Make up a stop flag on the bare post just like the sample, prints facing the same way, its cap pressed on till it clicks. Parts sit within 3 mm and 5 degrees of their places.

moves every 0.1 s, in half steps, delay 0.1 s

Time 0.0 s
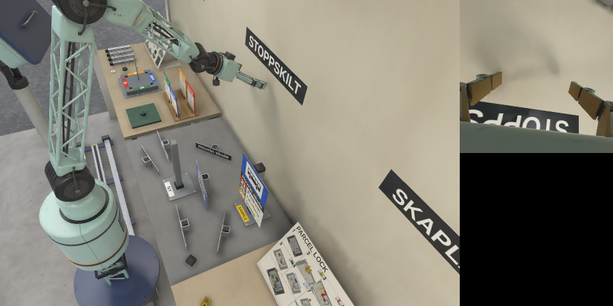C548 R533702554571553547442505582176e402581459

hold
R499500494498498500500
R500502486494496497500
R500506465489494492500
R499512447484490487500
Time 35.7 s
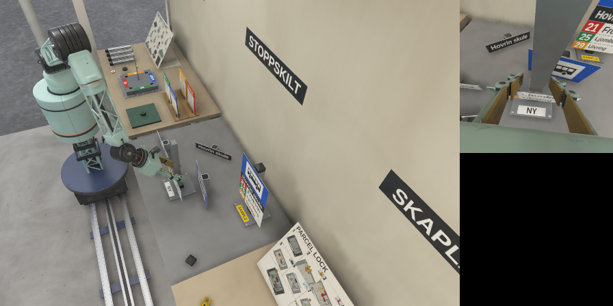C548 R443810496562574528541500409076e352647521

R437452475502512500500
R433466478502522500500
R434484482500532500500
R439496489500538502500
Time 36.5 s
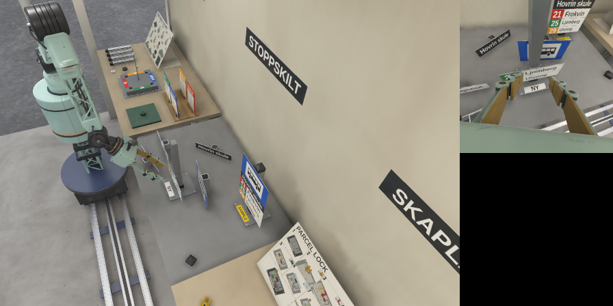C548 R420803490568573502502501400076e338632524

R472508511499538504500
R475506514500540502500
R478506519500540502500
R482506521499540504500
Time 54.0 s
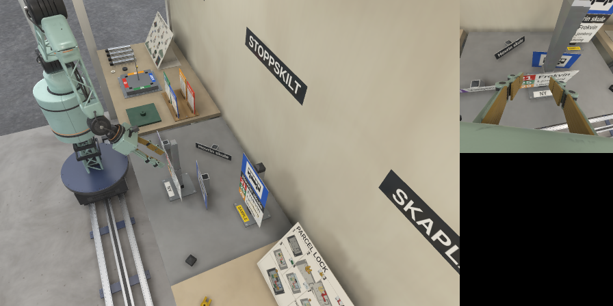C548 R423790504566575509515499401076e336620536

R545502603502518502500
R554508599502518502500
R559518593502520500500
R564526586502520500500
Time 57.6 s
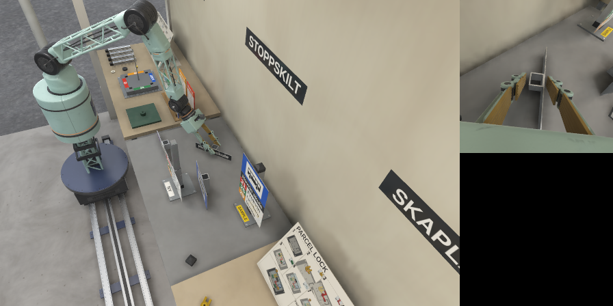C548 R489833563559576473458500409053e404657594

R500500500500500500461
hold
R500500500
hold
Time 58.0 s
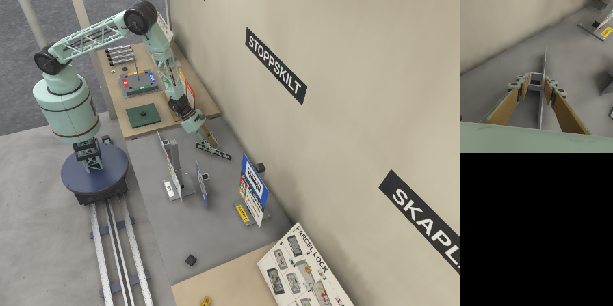C548 R489833563559576473458500409038e404656594

hold
R500488500
R500472500
R497446495500502500500
R492426488500504500500
R484406477500508502500
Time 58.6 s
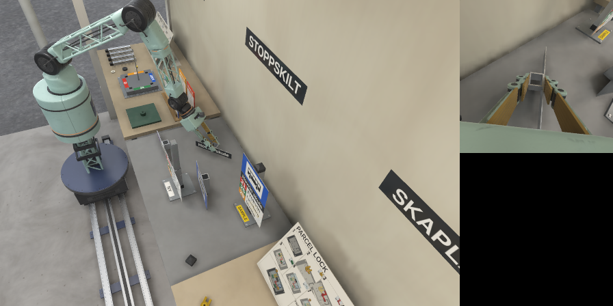C548 R488826562560575472457500410038e400648595

R478400466500512502500
R471402454500514502500
R466404447500516500500
R463406445500518500500
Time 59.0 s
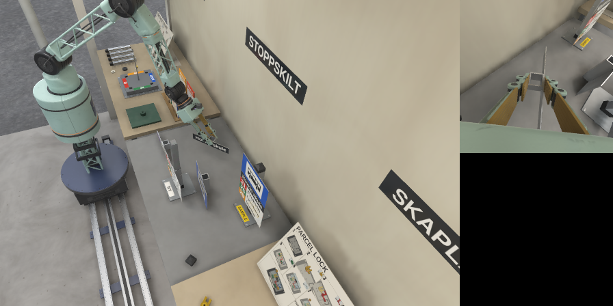C548 R483806555557576468450500413038e387632594

R463408445498520502500
R463410443498520502500
R462408441498520502500
R460408440498520502500
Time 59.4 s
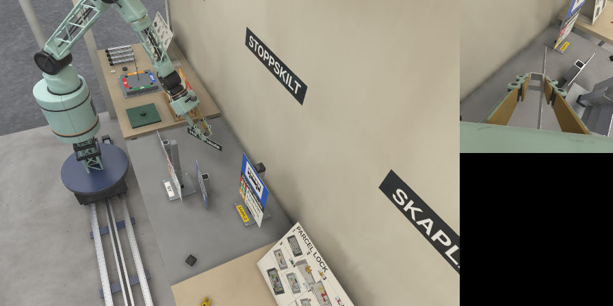C548 R477789545553576462441501419038e378621594

R462410441498520502500
R462412441498522500500
R460412438498522500500
R460412438498522502500
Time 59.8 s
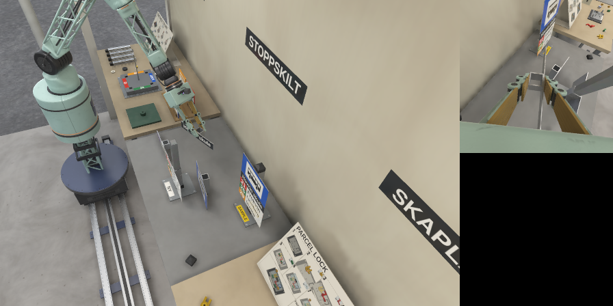C548 R468770533547576455431501428038e364610593

R458414436500522502500
R456416436500522502500
R457416434498522502500
R453422431498522502500
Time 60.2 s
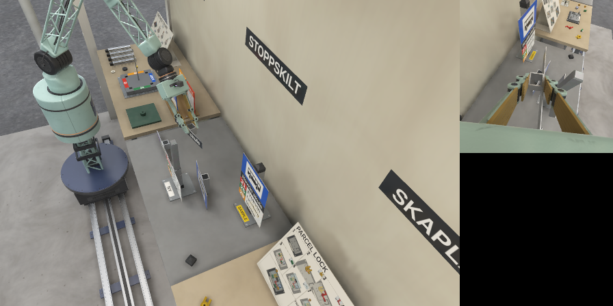C548 R460752520540576449421501439038e352601593

R450428428498522502500
R448442428498522500500
R449458432498520500500
R457488444496516501500
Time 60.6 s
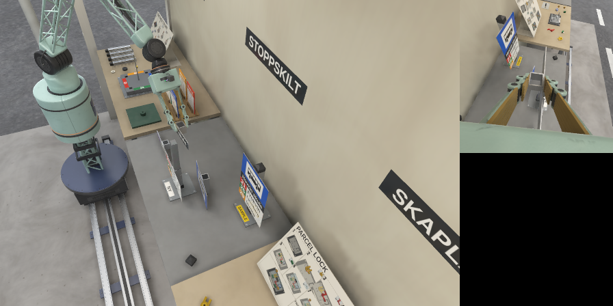C548 R448736504531576444412501452038e341595591

R468514460498512502500
R483528479
R493528491
R498518498
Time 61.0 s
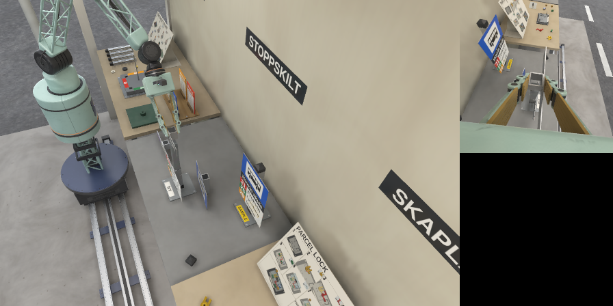C548 R442739497527576441409500458038e342596588

hold
hold
hold
R500506500
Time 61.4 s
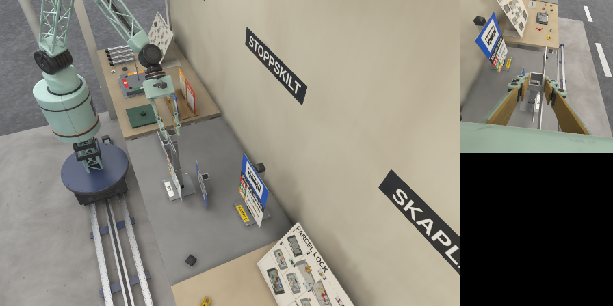C548 R442741497527576441409500458038e343597587

R500516500
R500524500
R500526500
R500526502
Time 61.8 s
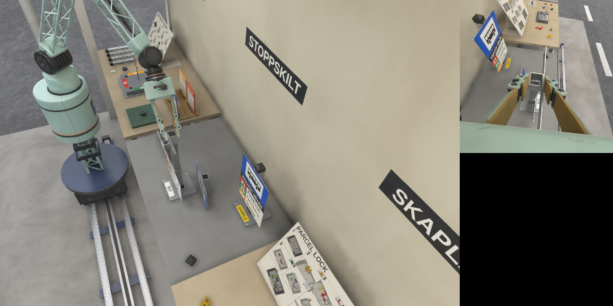C548 R442744497527576441409500458038e345598586

R500528500
R500538500
R500550500
R500570500
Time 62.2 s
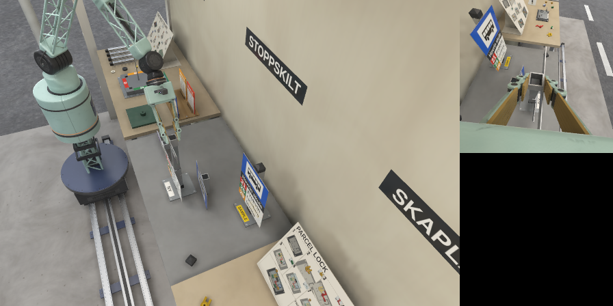C548 R443750497527576441409500458038e347600585

R500586500
R500596500
R498596502
R498596502
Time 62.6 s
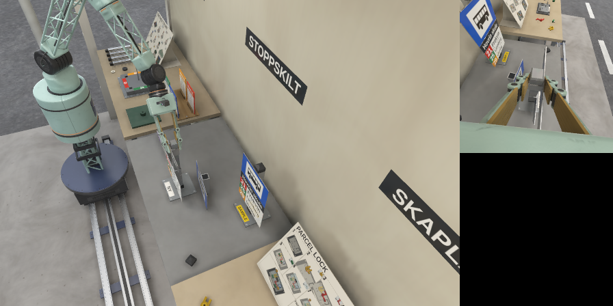C548 R443769497527576441409500458038e359611579

R500594500
R498582500
R498564500
R498544502
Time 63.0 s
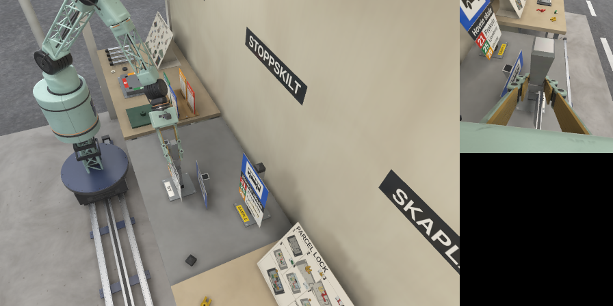C548 R443787497527576441409500458038e369621574

R500530502
R498516500
hold
hold
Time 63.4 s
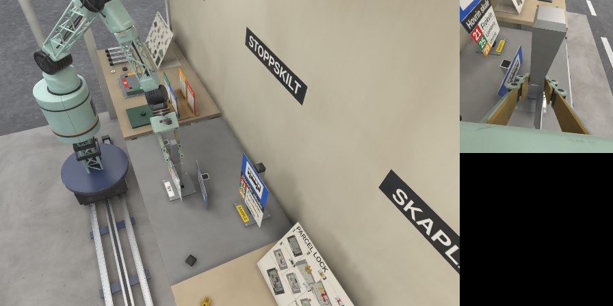C548 R443792497527575440409500459038e372624573

R500500500500500500500
hold
hold
hold
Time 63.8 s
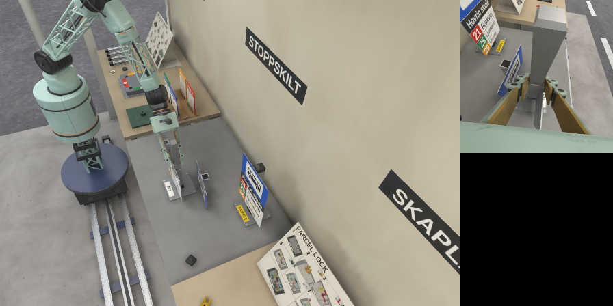C548 R443792497527575440409499459038e372624573

hold
hold
hold
hold
R500500500500500500537
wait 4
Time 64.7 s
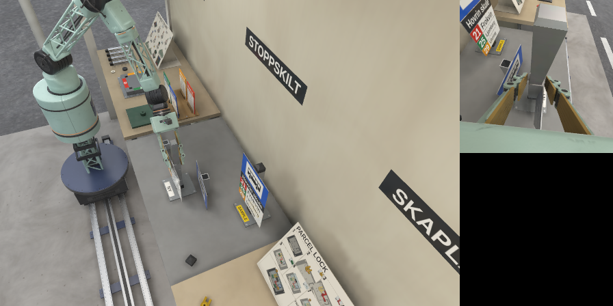C548 R443792497527575440409499459066e372624573

hold
hold
R499496504
R494488509502500500500
R488472522
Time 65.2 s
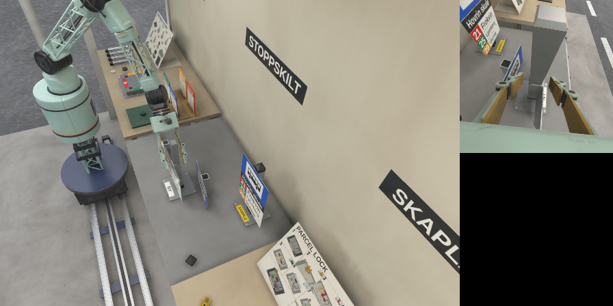C548 R442792497527575440409499459076e371623574

R481454537
R481446553500504500500
R485442564500510500500
R507458566500514500500
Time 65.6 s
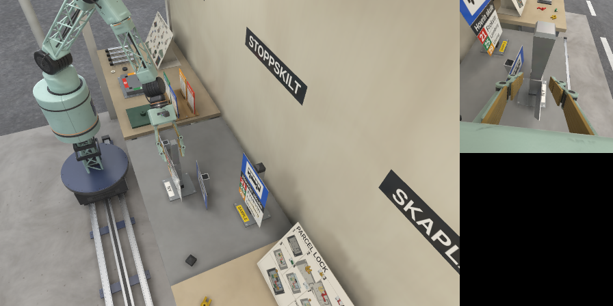C548 R439784504527575440409500459076e366616579

R536478559500514502500
R568504542500514502500
R587526525502512502500
R595542504
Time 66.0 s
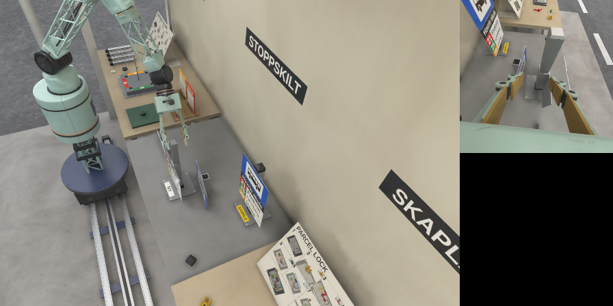C548 R445778516521575438405500468076e369614590

R592556486500502500500
R583560466498500498500
R578560451
R565554442
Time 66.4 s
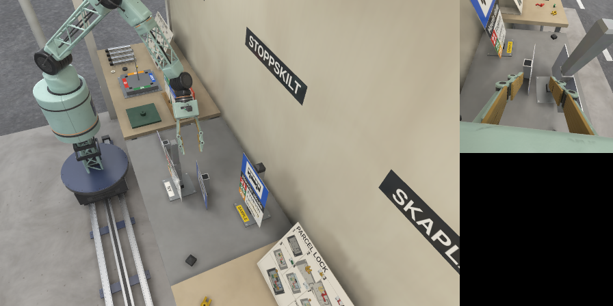C548 R466790513517576438404498472076e386633587

R552548444
R534538455
R520528469
R507516481
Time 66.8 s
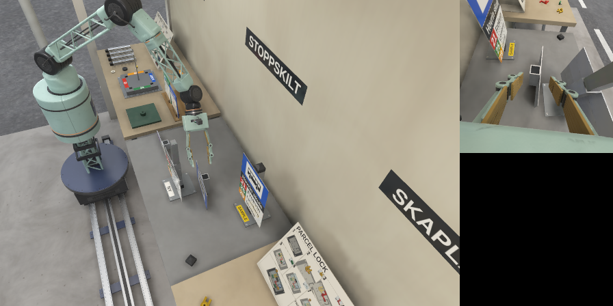C548 R475800503517576438404499472076e392643581

hold
hold
hold
R500502498
